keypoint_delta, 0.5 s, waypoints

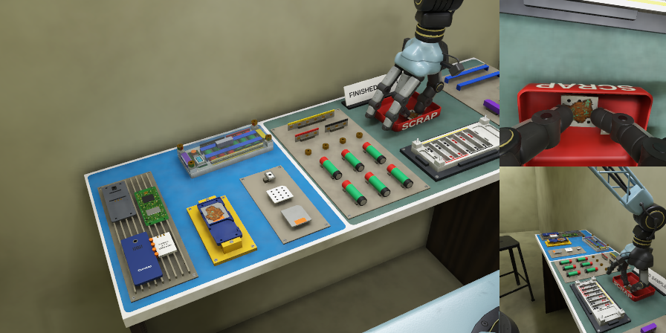R 348 643 1004, -6 100 -2, -89 -7 -45, 18, tips 0 -23 176, 30 101 173, 0 19 178, -30 102 173. Base. Camera 670, -4 62 78, 100 7 0

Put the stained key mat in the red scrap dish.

R500500500507500504493499497t500497500i500523484m500505500r500522483 B500500500
